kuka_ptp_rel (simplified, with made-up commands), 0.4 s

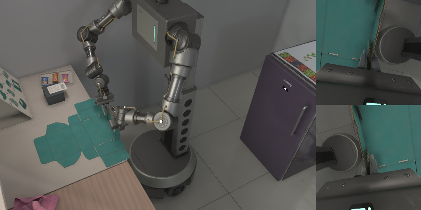R joints 47 26 -102 93 -35 -32 48, 370 -77 41, 8 34 -94, 100 -5 7, 9. L joints 27 24 -65 89 -53 -40 25, 374 78 40, 6 -34 -94, -100 3 -7, 8. Torso joints 908. Base. Camera 854 1274 1457, -39 -61 -69, -86 51 3

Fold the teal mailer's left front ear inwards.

R: PTP_REL {A1 -0.09, A2 -0.13, A3 0.06, A4 -0.22, A5 0.09, A6 -0.02, A7 0.00}
R: GRIP(23.8)
L: PTP_REL {A1 -0.01, A2 0.17, A3 0.05, A4 -0.25, A5 0.24, A6 0.39, A7 -0.39}
L: GRIP(5.3)
